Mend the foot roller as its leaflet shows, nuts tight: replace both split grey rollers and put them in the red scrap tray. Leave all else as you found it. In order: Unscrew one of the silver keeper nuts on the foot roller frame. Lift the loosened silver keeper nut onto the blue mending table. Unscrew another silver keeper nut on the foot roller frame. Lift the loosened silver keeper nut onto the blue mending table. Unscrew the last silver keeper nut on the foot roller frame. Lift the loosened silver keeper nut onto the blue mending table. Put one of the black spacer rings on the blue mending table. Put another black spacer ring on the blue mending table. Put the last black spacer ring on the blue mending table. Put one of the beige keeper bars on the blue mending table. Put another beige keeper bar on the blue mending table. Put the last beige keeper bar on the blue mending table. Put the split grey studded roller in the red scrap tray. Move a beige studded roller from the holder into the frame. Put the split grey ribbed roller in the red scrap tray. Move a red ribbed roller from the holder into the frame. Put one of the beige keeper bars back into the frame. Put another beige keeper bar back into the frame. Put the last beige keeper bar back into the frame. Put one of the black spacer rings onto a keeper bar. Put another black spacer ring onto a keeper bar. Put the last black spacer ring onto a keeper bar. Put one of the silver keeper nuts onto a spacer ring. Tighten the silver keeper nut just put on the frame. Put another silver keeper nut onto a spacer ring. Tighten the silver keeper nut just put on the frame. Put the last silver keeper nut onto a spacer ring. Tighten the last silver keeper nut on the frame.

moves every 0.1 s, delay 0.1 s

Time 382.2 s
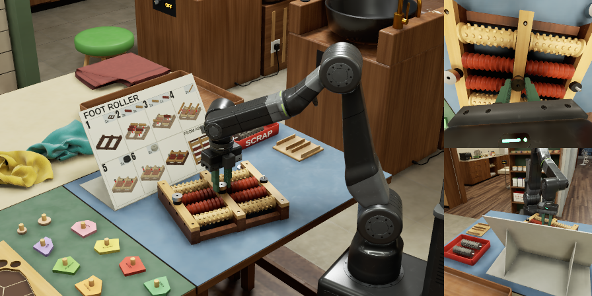C529 R497776683500600500586500551029e570670651

R501500501500555500500
R501500501500555500500
R501500501500555500500
R501500501500555500500
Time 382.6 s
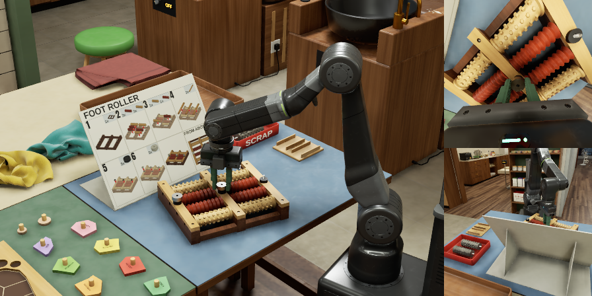C529 R497776683500600500592500460029e570670651

R501500501500555500500
R501500501500555500500
R501500500500555500500
R501500500500551500510
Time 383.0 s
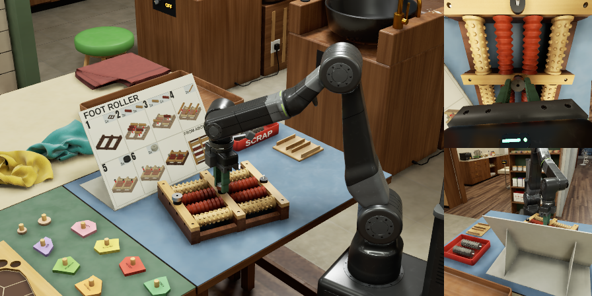C529 R497776683500600500540500408029e570670651

R501500500500532500508
R501500500500511500500
hold
R501499500500496500500
